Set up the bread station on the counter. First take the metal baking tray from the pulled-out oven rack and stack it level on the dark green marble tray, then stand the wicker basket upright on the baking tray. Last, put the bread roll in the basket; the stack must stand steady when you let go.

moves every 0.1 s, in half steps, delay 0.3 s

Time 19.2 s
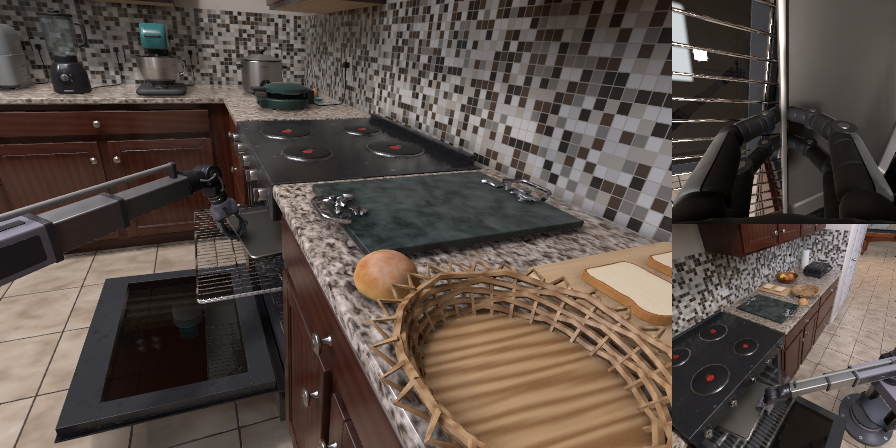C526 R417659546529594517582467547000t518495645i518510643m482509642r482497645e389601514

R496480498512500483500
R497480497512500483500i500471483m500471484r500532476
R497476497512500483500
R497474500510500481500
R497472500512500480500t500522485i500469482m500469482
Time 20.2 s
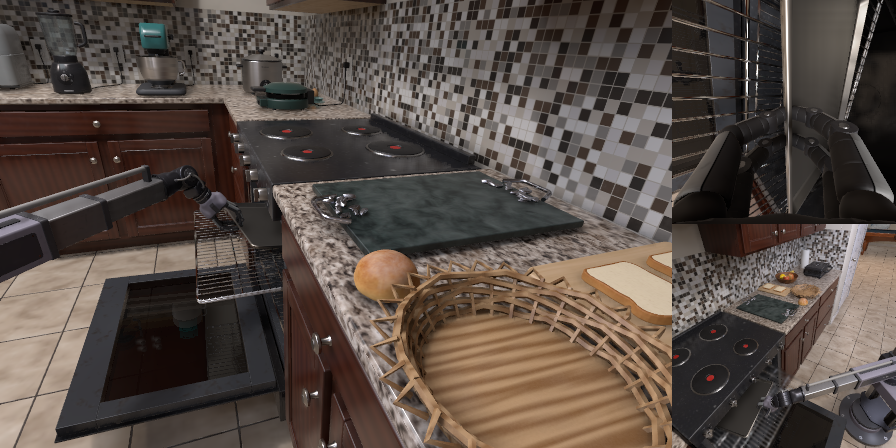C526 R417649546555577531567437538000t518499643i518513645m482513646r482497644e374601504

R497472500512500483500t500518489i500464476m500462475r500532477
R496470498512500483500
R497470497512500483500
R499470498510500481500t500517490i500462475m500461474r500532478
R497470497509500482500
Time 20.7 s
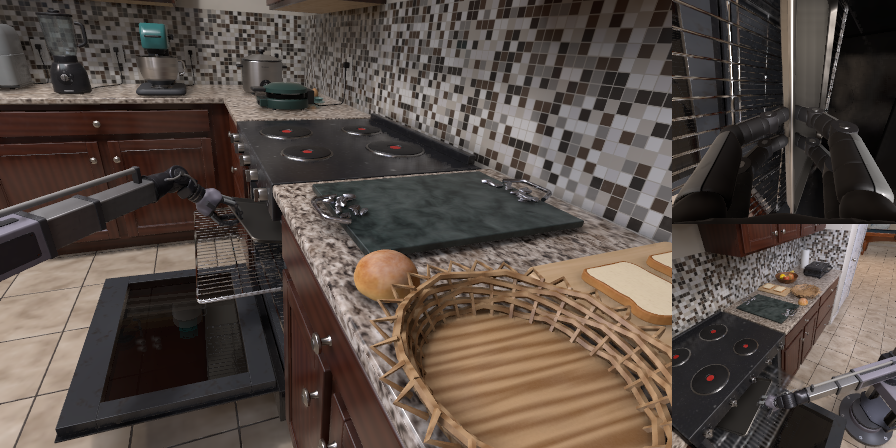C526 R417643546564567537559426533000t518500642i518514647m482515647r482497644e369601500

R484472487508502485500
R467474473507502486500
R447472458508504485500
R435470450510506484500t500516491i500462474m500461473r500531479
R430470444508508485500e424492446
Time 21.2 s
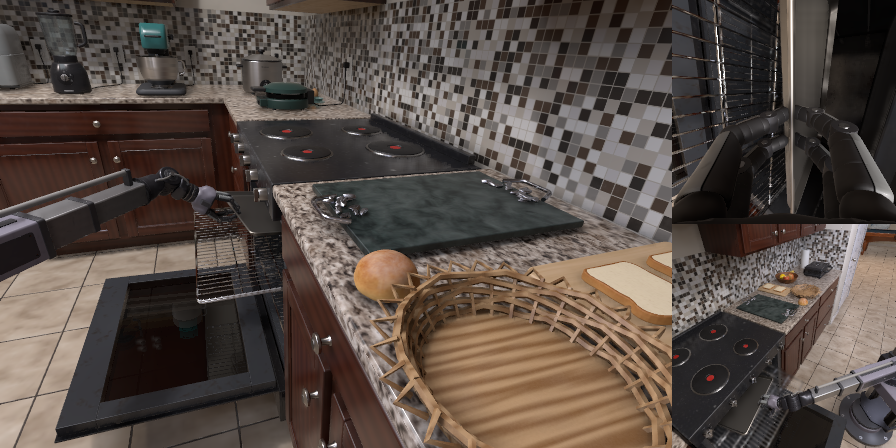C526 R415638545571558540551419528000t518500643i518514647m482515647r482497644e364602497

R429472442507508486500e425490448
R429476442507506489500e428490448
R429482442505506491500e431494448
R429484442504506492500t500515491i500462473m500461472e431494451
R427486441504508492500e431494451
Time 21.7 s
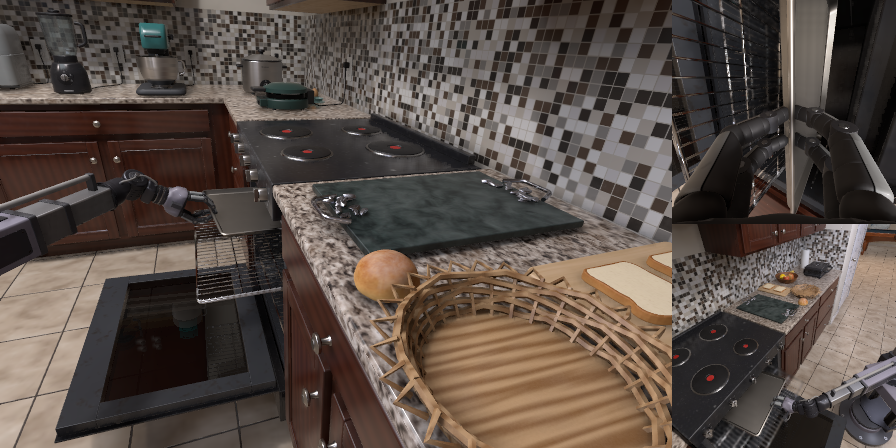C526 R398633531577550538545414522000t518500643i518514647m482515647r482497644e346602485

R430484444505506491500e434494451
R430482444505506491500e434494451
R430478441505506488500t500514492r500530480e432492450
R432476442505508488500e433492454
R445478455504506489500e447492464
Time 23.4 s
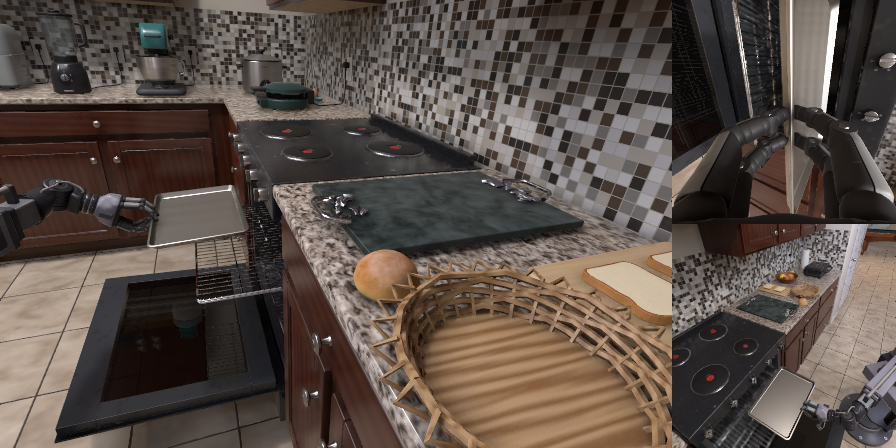C526 R365628505585543532540410515000t518500643i518514647m482514647r482496644e313602460

R500454500e496464501
R499448498502500493500e496460501
R499440498e494458499
R499438498e494456499
R500438500e497452500
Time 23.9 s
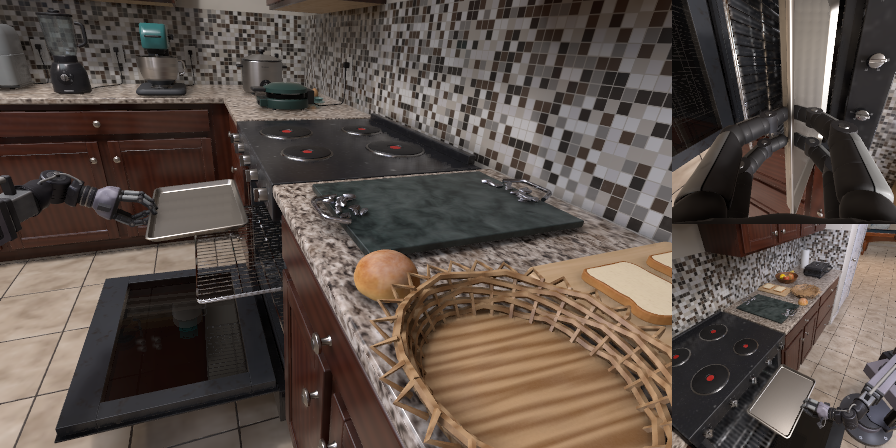C526 R365621505585543532540409515000t518500643i518514647m482514647r482496644e313596460

R500438500e497454500
R500438500e497454500
R499440498t500511495i500461470m500460469r500528483e497452500
R499440498e497454500
R500440500e497454500
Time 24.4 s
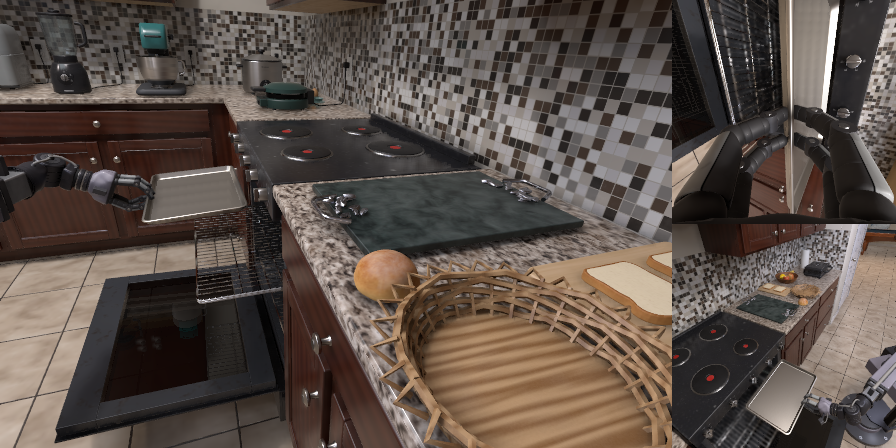C526 R365609505585542532539409514000t518500643i518514647m482514647r482496644e312584460

R500440500e497454500
R500438500e497454500
R499436498e496454498
R499440498i500460469m500460468r500528484e497454500
R499442498e497454500
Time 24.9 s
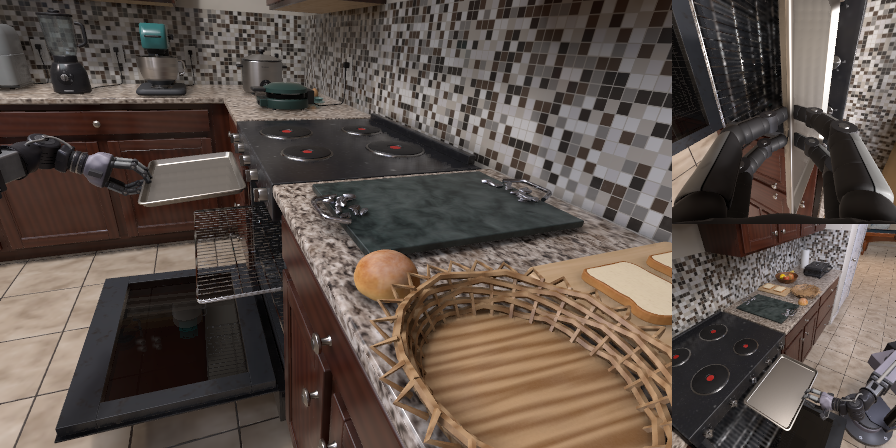C526 R365596505585542532539409515000t518499643i518514647m482514647r482496644e312572460

R500440500e497454500
R500438500e497454500
R499438498e497454500
R499438498e496454498
R499438498e497452500
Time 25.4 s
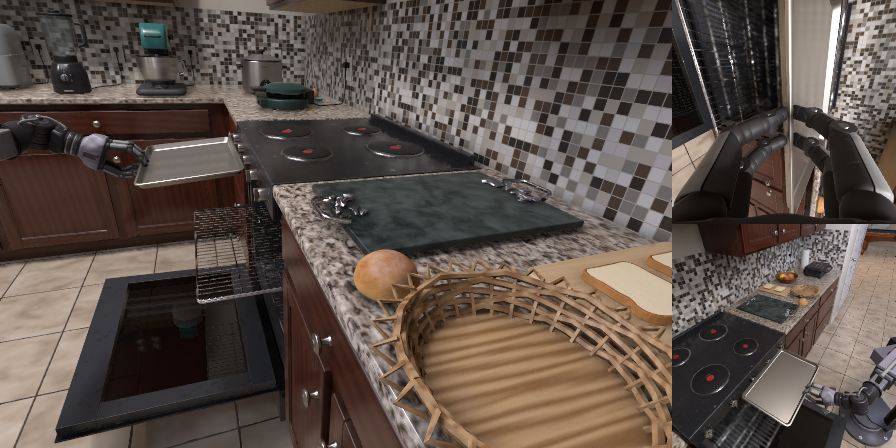C526 R365584505585542532539409515000t518499644i518513647m482514646r482496644e312559460

R500438500e497454500
R500440500i500460468m500460467e497454500
R500440500e497454500
R499440498e497454500
R499442498e497454500
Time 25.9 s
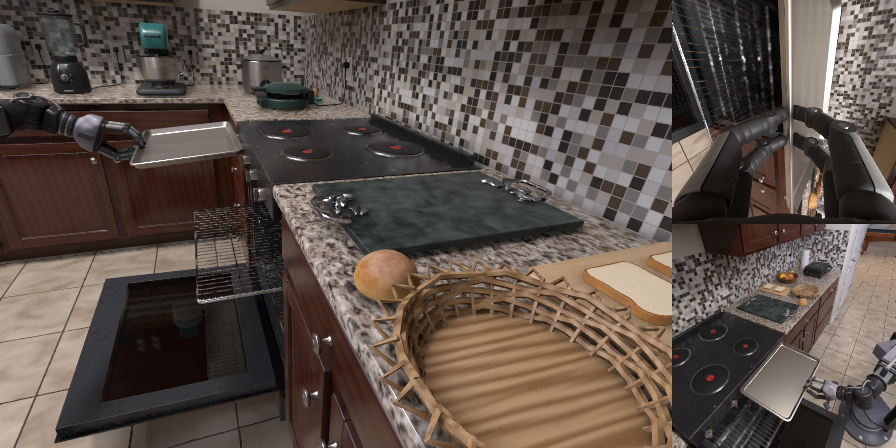C526 R365571505585542532539409514000t518499644i518513647m482514646r482496644e312547460

R499440498r500527485e497454500
R500438500e497452500
R500440500e497454500
R499440498e497454500
R499438498e496454498
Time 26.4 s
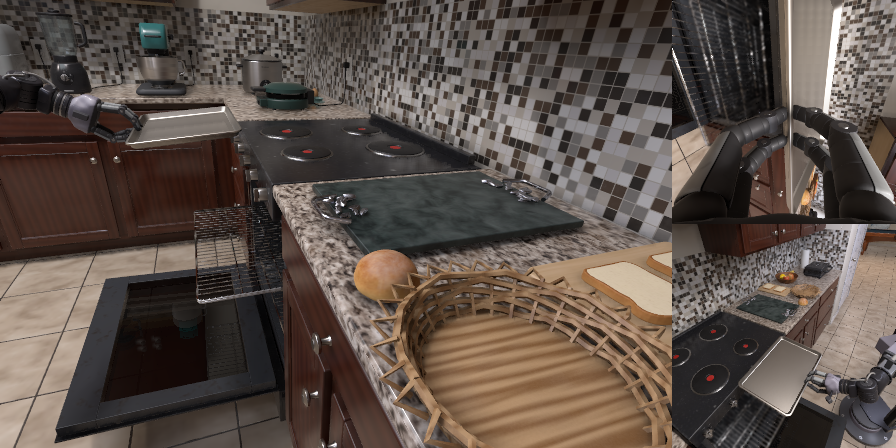C526 R365559505585542532539409515000t518499644i518513646m482514646r482496644e312534460

R499438498e497452500
R500442500i500460467e497454500
R500444500e497454500
R499446498e498454501
R499454498e500456500
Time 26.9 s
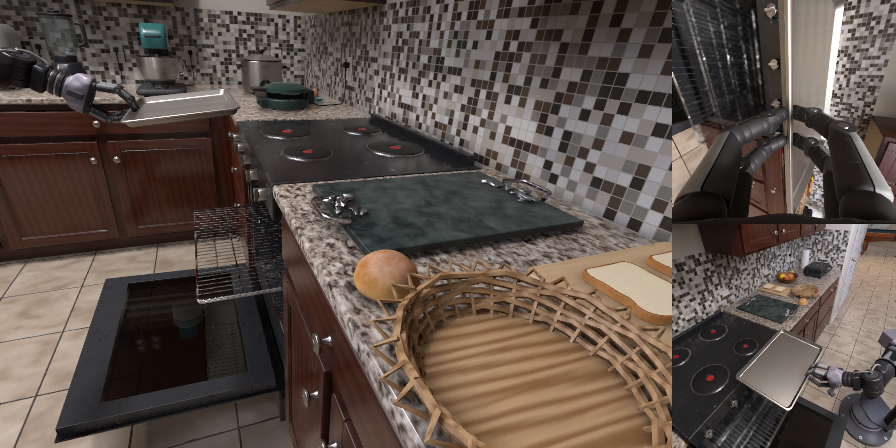C526 R365546505585542532539409514000t518499644i518513646m482513646r482496644e312522460

R499462498e500462500
R500470500e501472502
R499476498e498480501
Rm500460467r500526486e498488501
R499490498
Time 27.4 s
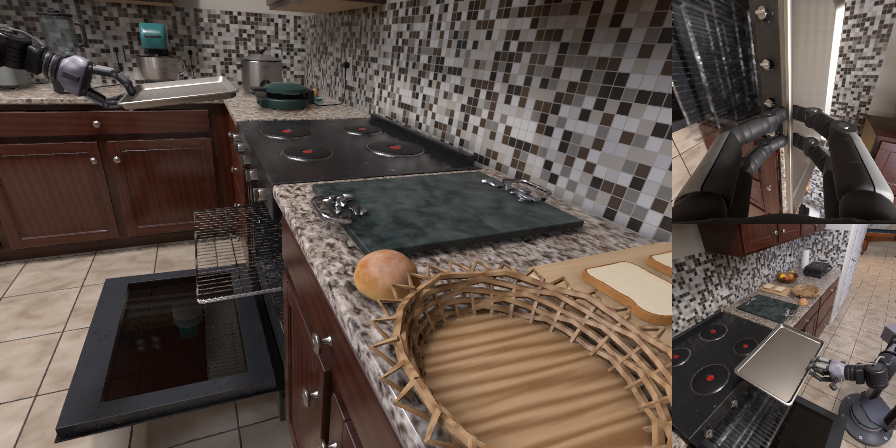C526 R365537505585542532540409515000t518499644i518513646m482513646r482496645e312511460

hold
hold
R521490488
R548490473
R576492457502502496500
R591492450
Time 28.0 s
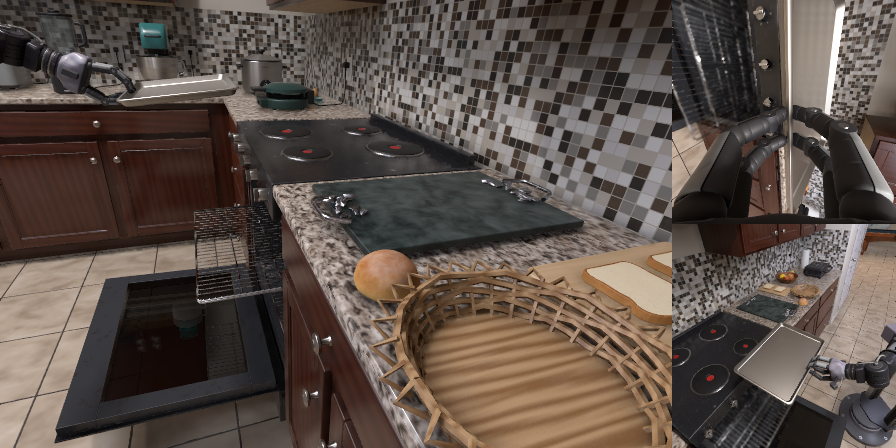C526 R365536504585542532540409515000t518499644i518513646m482513646r482496645e312510460

R600492445
R602492447
R602492447502500496500e582492455
R601492450e582490458
R603490451e582490461
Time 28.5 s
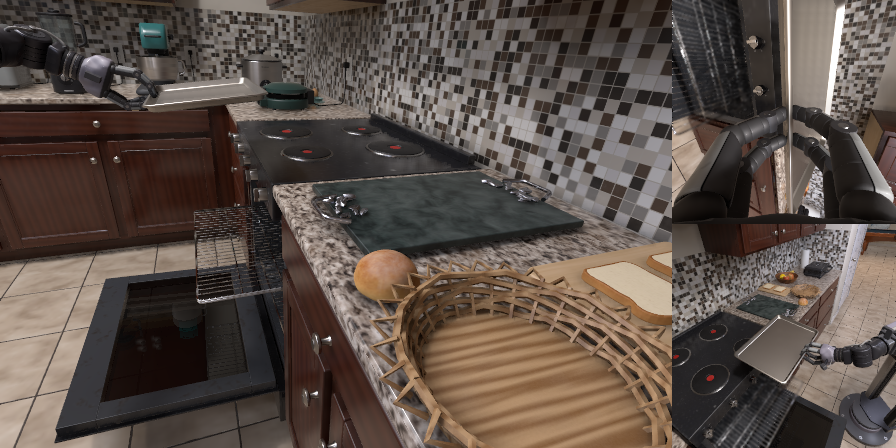C526 R387536493585543531541410515000t518499644i518513646m482513646r482496645e328510450

R601492453e582492464
R601492450501500494500r500525487e582492461
R602492447e582490461
R599490444e579490458
R596492441e578492456
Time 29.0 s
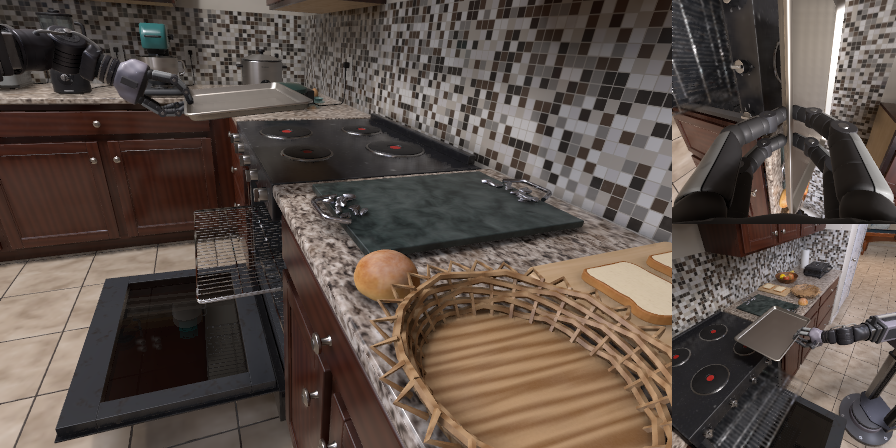C526 R414537480584544531542410515000t518499644i518513646m482513646r482496645e349510439

R596492441502502496500e579492458
R598492442e582490461
R601490443e585490461
R597492445e585492461
R600492445502500496500e587492464
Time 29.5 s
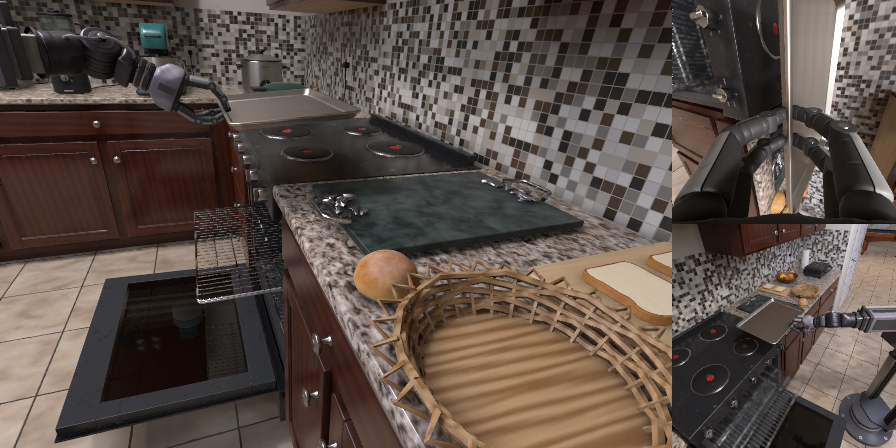C526 R440538465584546531543411516000t518499644i518513646m482513646r482495645e370510428

R600492448e588492466
R602490447e590492464
R600492445e590492464
R602492444e592492463
R600492445502502496500e590492464
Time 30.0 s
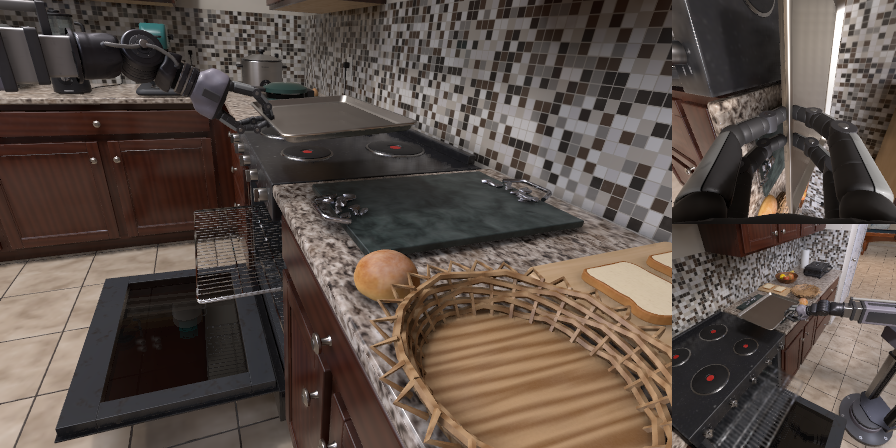C526 R466538451583547531544412516000t518499644i518513646m482513646r482495645e393510418

R599490447e593490465
R599490447e593490462
R602492444e595494461
R600492445e595494461
R600492445502500496500e597492461
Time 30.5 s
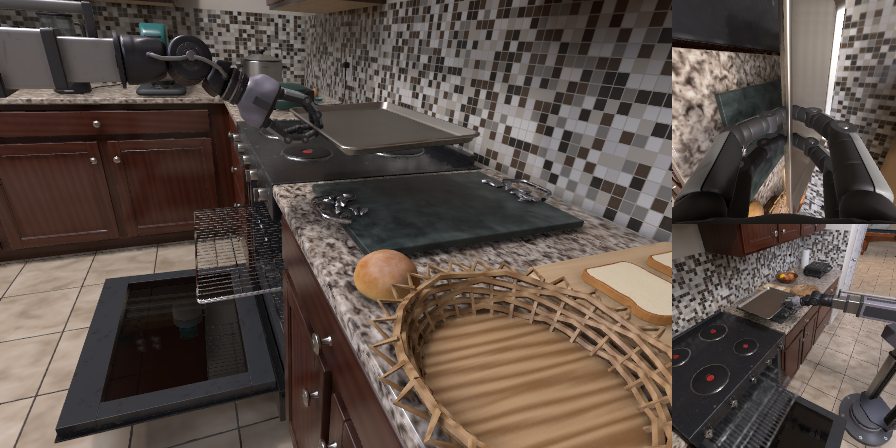C526 R492539437582548530545412516000t518499644i518513646m482513646r482495645e417509408

R599494447500500497500e599490462
R598504450498500501500e603490467
R591514456498502507500e602494473
R567518471498502510500e581494485
R535518486496500511500e556494498
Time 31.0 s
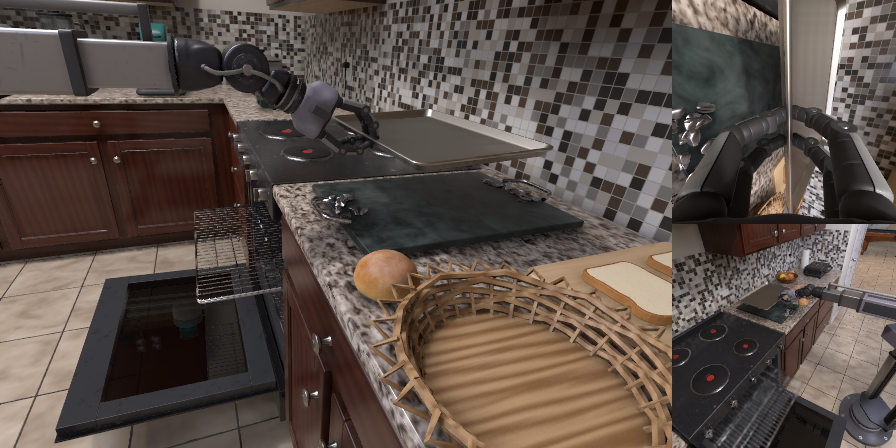C526 R518540423582549530546413517000t518499644i518513646m482513646r482495645e442510398

R509518498495500509500e531494506
R500518500495500509500e522494508
R500518500496500511500e520496509
R500516500498500510500e522494508
R500516500498500510500e523494509
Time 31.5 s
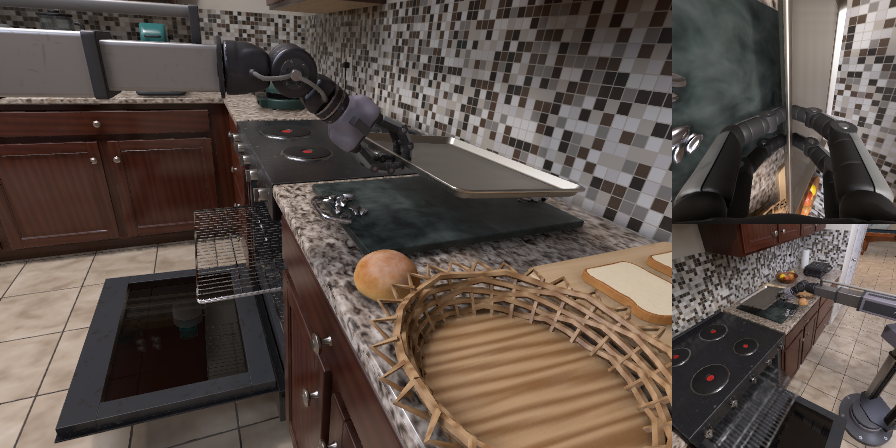C526 R530547418574561527558421521000t518498644i518513646m482513646r482495645e460510394

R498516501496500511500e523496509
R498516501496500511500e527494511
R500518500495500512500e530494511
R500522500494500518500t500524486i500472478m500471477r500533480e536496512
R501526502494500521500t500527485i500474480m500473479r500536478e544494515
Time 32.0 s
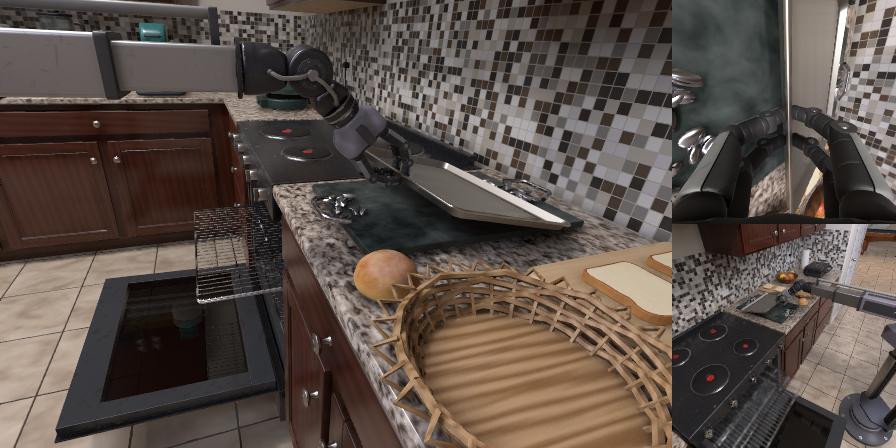C526 R530554418565573524568431525000t518497645i518512645m482512645r482494646e466510396

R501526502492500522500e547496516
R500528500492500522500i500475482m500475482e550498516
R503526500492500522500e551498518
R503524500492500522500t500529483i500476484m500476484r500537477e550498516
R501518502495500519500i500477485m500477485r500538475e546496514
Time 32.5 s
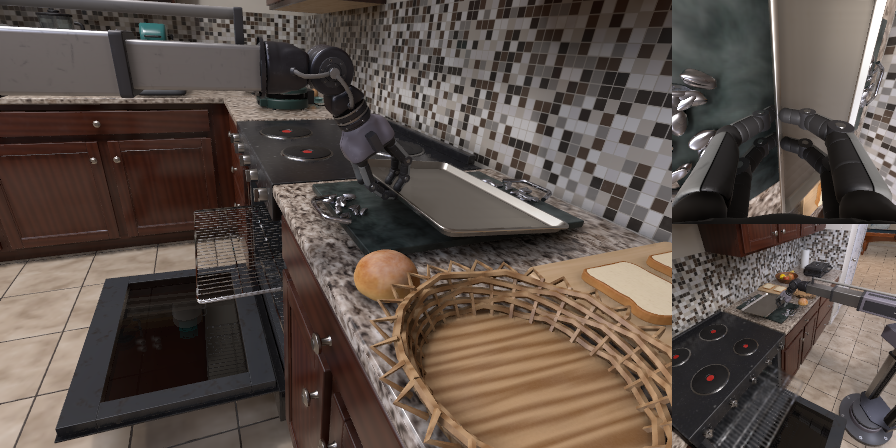C526 R530561418552584518578445529000t518488649i518503638m482503638r482489648e474509399

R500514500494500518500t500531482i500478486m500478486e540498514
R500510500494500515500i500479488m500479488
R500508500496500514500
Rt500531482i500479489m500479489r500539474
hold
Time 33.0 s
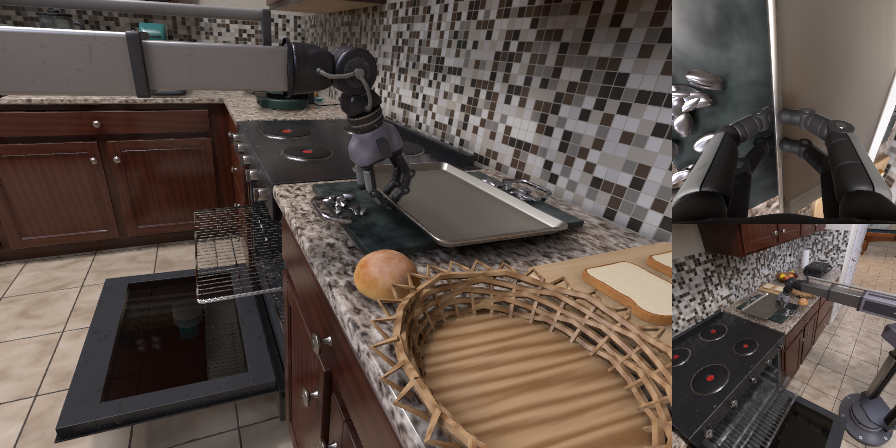C526 R531565418538592514586460531000t518487649i518502637m482502637r482489649e483509402

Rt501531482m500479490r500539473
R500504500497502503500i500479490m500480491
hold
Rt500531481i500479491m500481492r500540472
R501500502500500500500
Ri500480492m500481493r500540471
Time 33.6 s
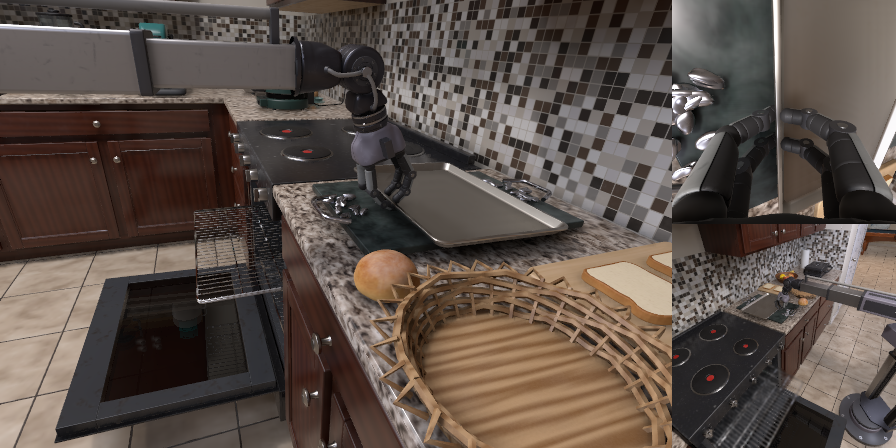C526 R530566418534593513588464532000t518489648i518504638m482503637r482490649e486509403

hold
Rt500532480m500483494r500541470
R502502499t500528483i500484494m500485495r500536475
Rt500512494i500493498m500493498r500517492
R500502500t500499500i500499500m500499500r500500501
Rt500499500i500501501m500501501r500499500
Rt500499500i500502501m500502501r500499500
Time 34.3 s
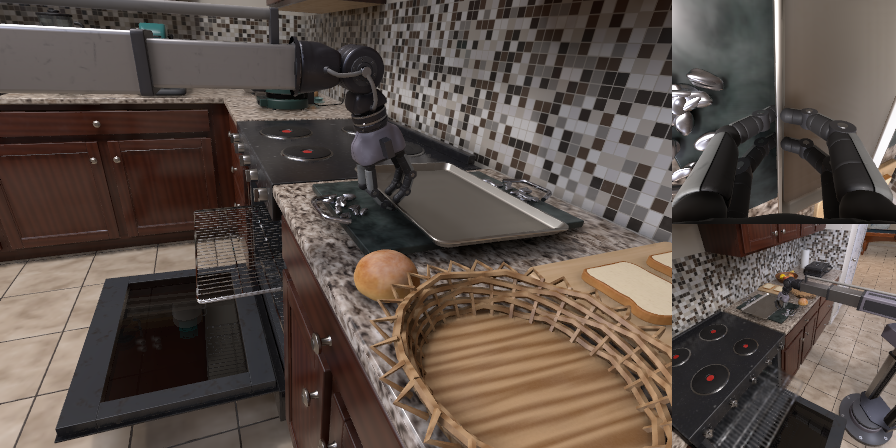C526 R531566418534593513587463532000t518488648i518504638m482503638r482490649e485509403

Rt500498500i500502501m500502501r500498499
Rt500495500i500505502m500505502r500495499
Rt500491499i500513505m500514505r500489498
Rt500491499i500519507m500519507r500490498
Ri500513505m500513505r500491498
Rt500496500i500506503m500506503r500496499
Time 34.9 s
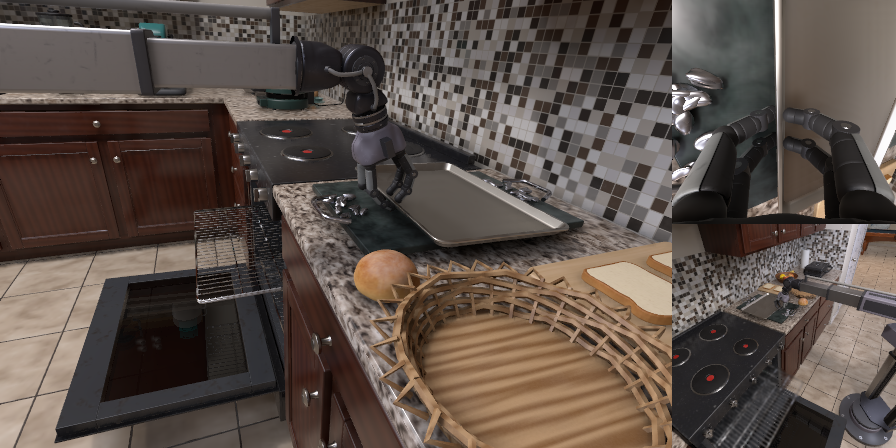C526 R531566418534593513588464532005t518487648i518508639m482507639r482487648e486508403

Rt500499501i500498502m500498502r500501501
Rt500500501i500497501m500497501
R500502500i500495500m500496500r500502501
Rt500505499i500490497m500491497r500507498
Rt500510497i500483494m500483494r500515495
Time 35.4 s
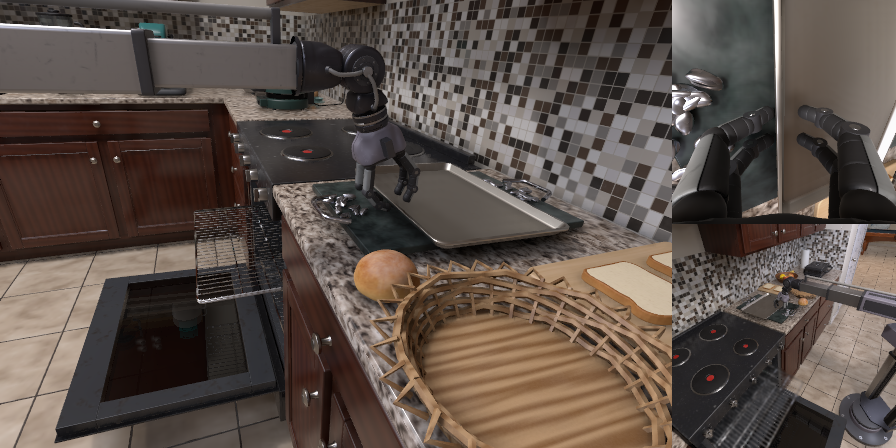C526 R531566418534593513588464532025t518482645i518523646m482523646r482480645e486508403

R500498500502500496500t500505498i500490496m500490496r500509496
R496488498504500486500t500493501i500507501m500507501r500495500
R489478496508500475500t500483502i500519503m500520504r500483502
R484468493510500468500t500483502i500519503m500520503r500482502
R471460487513500466500
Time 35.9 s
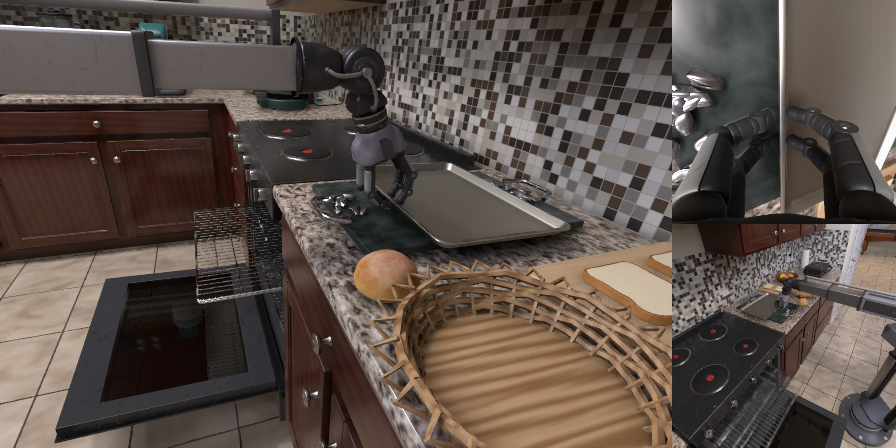C526 R531566418534593513587463532006t518488644i518510643m482509643r482488645e485509403

R459454479513500466500
R451454460513504466500r500498500
R448456437510506468500
R455464415506510476500i500501500
R468474399506512485500
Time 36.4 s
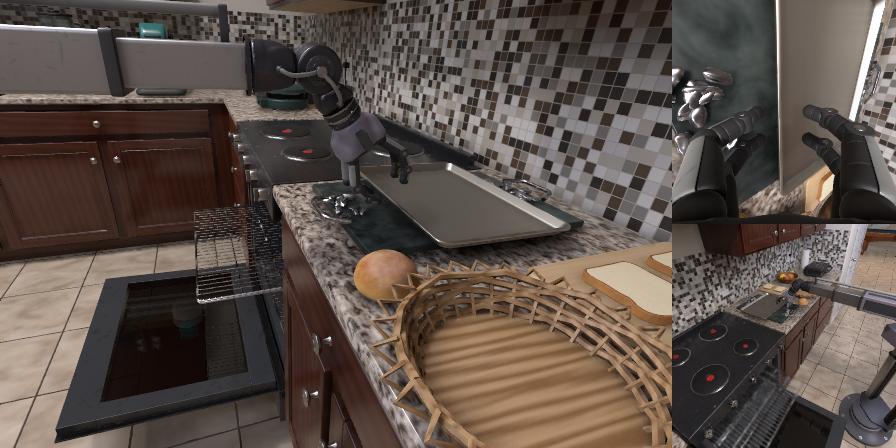C526 R526557416557579521575439527044t518470647i518530647m482530646r482469646e466509396

R479484393502514490500
R485490391502514493500
R485490391502514493500
R485492391501514494500
R486492392501514494500
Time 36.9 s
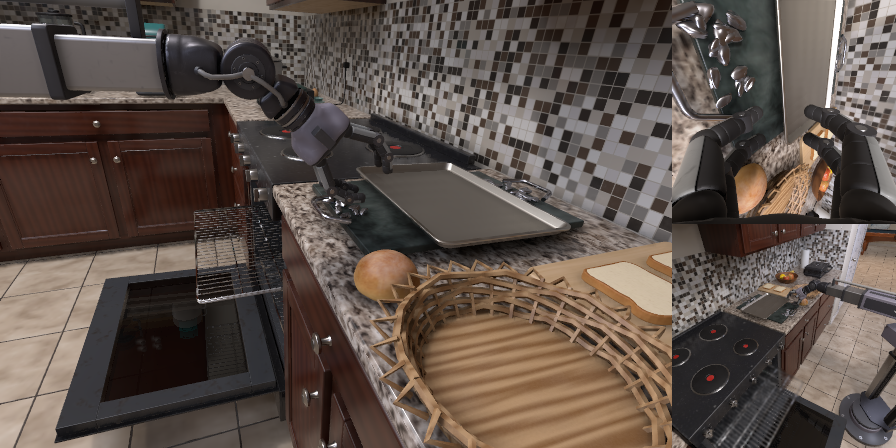C526 R516549395573566520563425517046t518469647i518531647m482531646r482469646e447509378

R486492389501514494500
R486490392501514494500
R486490392499516493500
R486490392499516493500
R486490392499514493500
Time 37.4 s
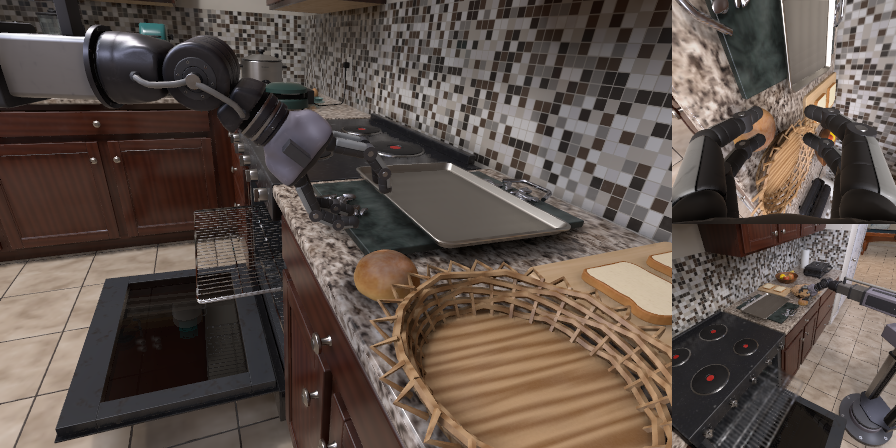C526 R512546366578562512561421508046t518469647i518531647m482531646r482469646e439509357

R485490391499514493500
R486492395501514494500
R486492408499514496500
R490494428499510496500
R494496458
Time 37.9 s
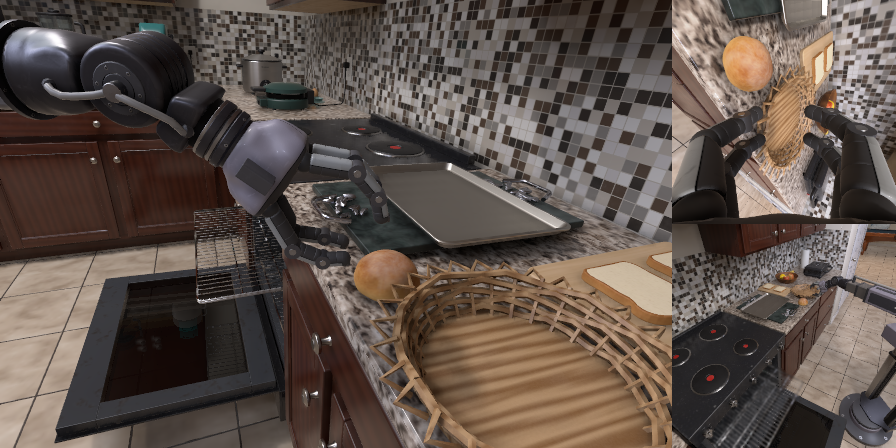C526 R509544338582557502557418501046t518469647i518531647m482531646r482469646e433509339

R499498483499504498500
hold
hold
hold
hold
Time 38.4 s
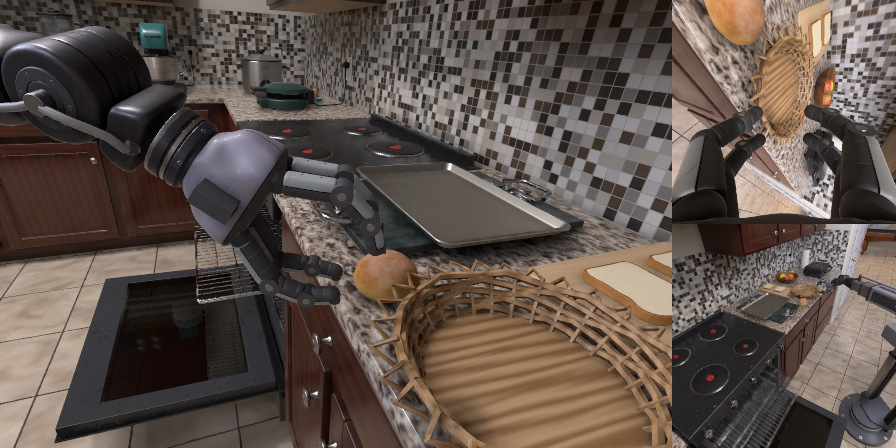C526 R506542322584555496555416497046t518469647i518531647m482531646r482469646e430509329

hold
R501502502
hold
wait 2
R500504500
R500514500e499516498
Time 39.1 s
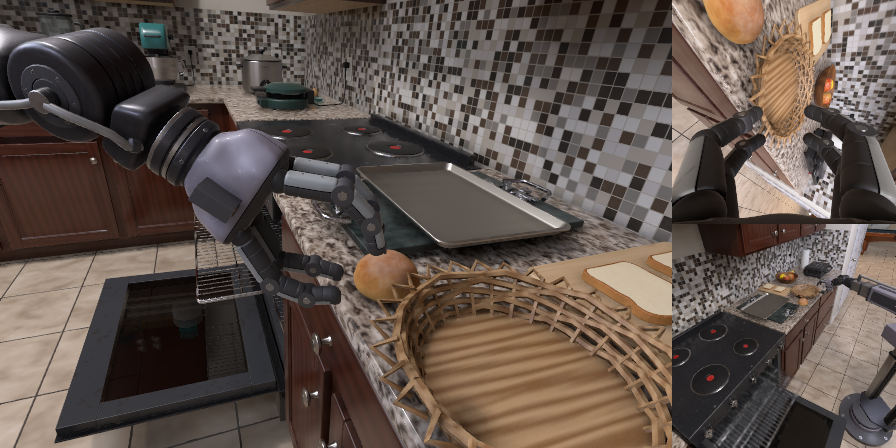C526 R507542322584555495555416497046t518469647i518531647m482531646r482469646e430509330

R500532500e499532498
R499546498e500542497
R500556500e503548497
R500558500e504548499
R500554500e503546497
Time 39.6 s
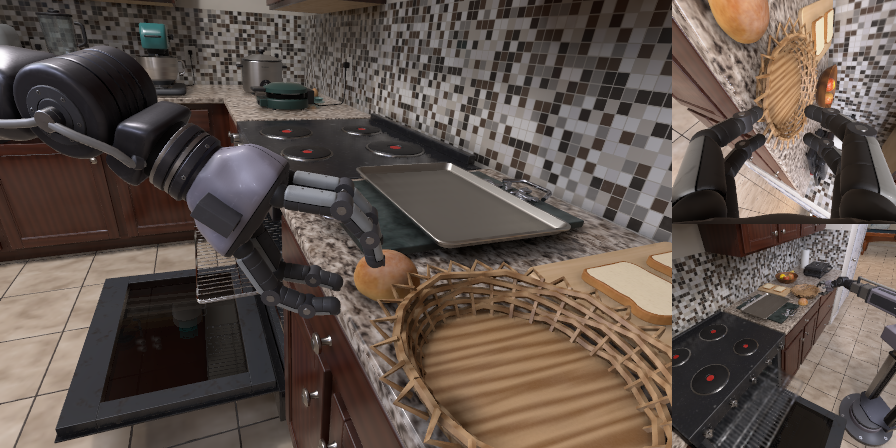C526 R506546322584554495554416497046t518469647i518531647m482531646r482469646e430512329

R500542500e497546500
R500526500e497530500
hold
hold
hold
